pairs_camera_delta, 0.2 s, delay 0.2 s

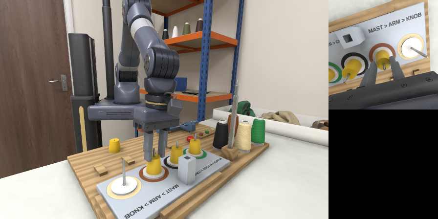R -24 114 408, -8 98 16, -75 5 -66, 32. Base. Camera 284, 2 -98 -21

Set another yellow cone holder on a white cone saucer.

position x=-1 y=+1 z=+0 rotation rx=+0.0 ry=+0.0 rz=+0.0 grip=+15
